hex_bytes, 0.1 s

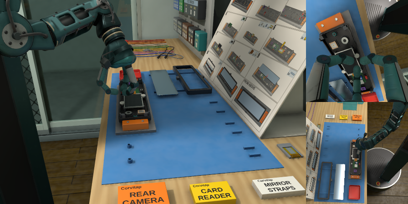R -101 302 732, 0 100 0, -72 0 69, 17, tips 0 -17 136, 14 8 136, -14 8 136. Base. Camera 370, -1 41 91, 100 2 0

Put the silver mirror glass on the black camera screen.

7F18097E7800800800C2B8007C08008408268007C0826800800800800
